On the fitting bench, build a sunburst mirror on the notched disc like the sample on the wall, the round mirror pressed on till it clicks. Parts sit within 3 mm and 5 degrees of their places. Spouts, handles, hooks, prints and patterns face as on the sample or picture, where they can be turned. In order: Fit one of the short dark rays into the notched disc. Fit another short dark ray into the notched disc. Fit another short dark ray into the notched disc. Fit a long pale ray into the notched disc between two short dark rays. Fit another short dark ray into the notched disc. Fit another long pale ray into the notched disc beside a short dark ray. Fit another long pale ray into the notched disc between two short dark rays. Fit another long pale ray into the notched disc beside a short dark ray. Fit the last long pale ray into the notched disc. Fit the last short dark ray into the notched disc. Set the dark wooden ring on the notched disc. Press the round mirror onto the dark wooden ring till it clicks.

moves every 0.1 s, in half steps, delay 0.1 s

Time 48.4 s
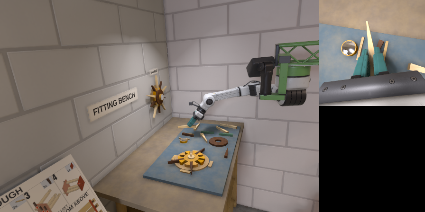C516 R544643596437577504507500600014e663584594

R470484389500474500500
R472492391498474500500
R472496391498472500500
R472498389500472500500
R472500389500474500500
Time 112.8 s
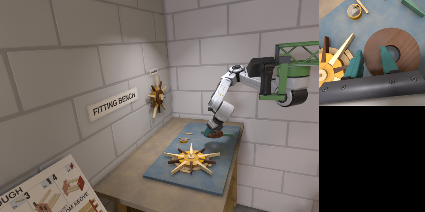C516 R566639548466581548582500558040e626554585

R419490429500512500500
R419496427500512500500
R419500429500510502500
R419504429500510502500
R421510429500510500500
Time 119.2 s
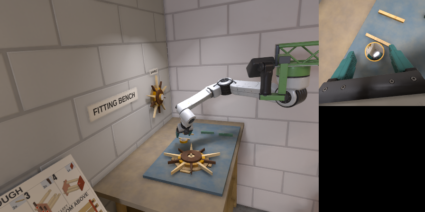C516 R531652578490578561598500517075e605572575

hold
R500500500
hold
R500502500
R500518500500496500500
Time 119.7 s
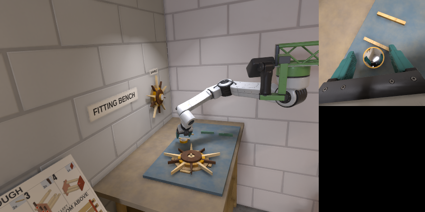C516 R531655581490578562599500516075e606574575

R500536500500492500500
R502536500
R502524498500498500500
R500512498
hold
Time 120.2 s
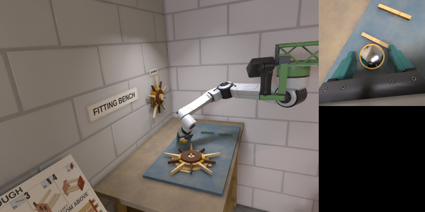C516 R532662581487578561598500520075e606577575

hold
R500498500500500500460
R500498500500500500460
R500498500500500500460
hold
R500498500500500500460
R500500500500500500460
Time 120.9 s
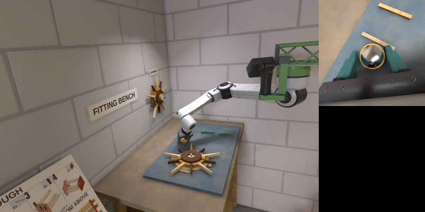C516 R531662581487578561598500520056e606578575

R500500500500500500490
R502500500500500500490
R502500500500500500490
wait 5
R500468498500496500500
R500436492500490500500
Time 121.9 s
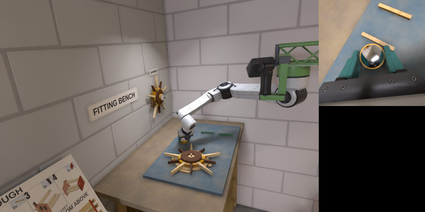C516 R532662581487578561598500520054e606578575

R499416472500482500500
R500418448500476500500
R501430426500472500500
R505448408500470500500
R506468398500468500500
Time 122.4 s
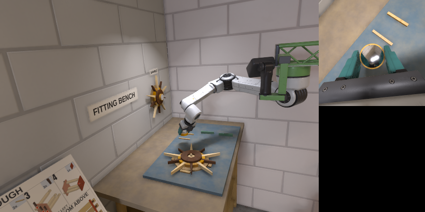C516 R532643568475578557592500540054e609564577

R504482392500468500500
R506494392500470498500e469486473
R506500390500470500500e465490469
R506504390500470500500
R506510392500470500500
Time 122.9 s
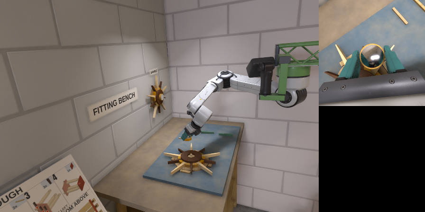C516 R533639539459578548577500564054e603559572

R506520396500470500500
R506530406500472500500
R504538434498478500500
R503542462498484500500
R501528484
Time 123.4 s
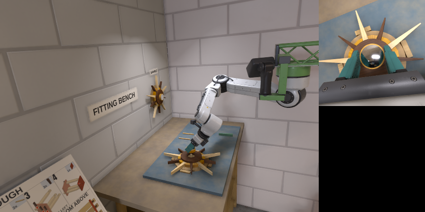C516 R535647516449578537559500580054e594564563

R500510494500496500500
hold
hold
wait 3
R500498502
hold
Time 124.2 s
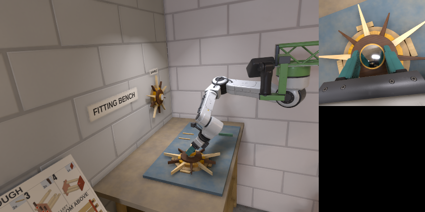C516 R535649515448578536557500582054e593566563

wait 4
R500502500
R502506500
R502510500
R500512500
R500510500500502498500
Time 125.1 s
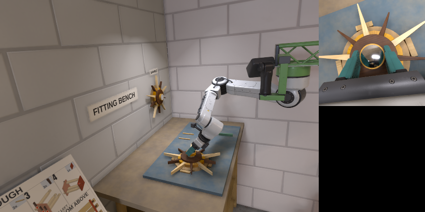C516 R535650515448578536557500582054e593567563

hold
hold
hold
R500504500
R500508500
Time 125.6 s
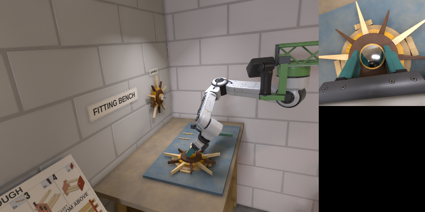C516 R535652515449578536558500582054e593568563

R500512500
R502518500
hold
hold
R500512502e498502498
R500506502e496496494
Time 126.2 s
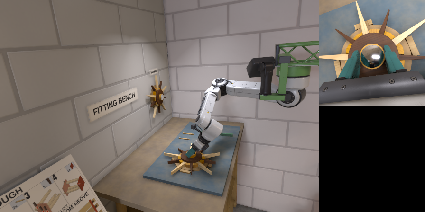C516 R535652515449578536558500582054e593569562

R500500502
R500496500
hold
R500496500500500500500
hold
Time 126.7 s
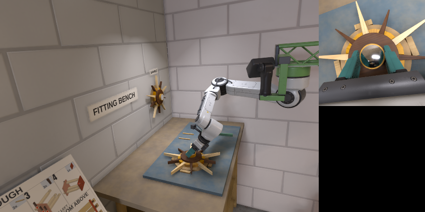C516 R535652515449578536558500582054e592568562

hold
R500498500500500500514
R500500500
hold
hold
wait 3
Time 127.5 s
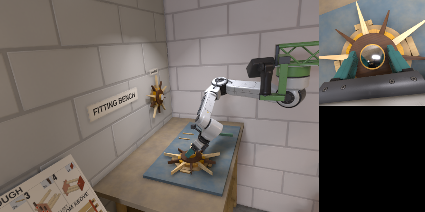C516 R535652515449578536558500582068e592567562

hold
hold
hold
R502500498
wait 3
R500474500500500500526
R504446500
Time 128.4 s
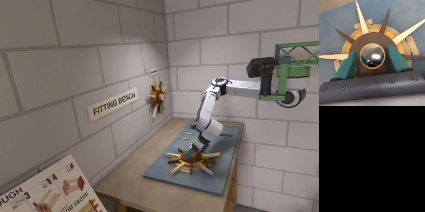C516 R535652515449578536558500582068e592568562

R520426499
R538422499
R556432494
R566448494
R560464496e516466505
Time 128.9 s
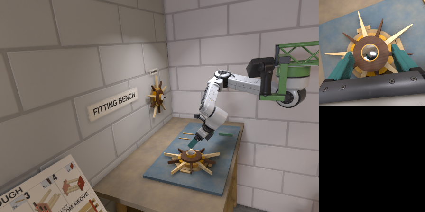C516 R542635514449578536557500582089e597556565

R548476496
R526486497502500500500
hold
hold
hold
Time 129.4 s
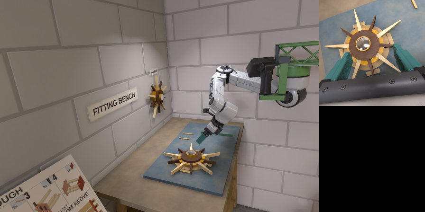C516 R552629514449578536557500582094e600551566

hold
hold
hold
hold
hold
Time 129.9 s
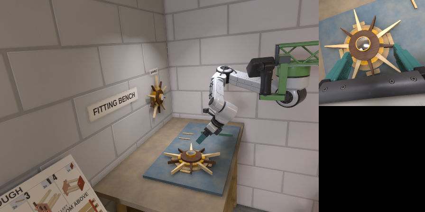C516 R552630514449578536558499582094e600551566

hold
hold
hold
hold
hold
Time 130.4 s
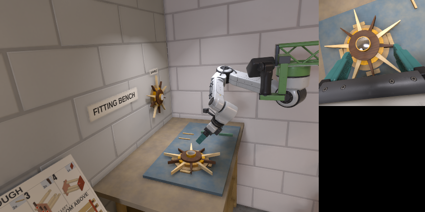C516 R552630514449578536558499582094e600551566

done
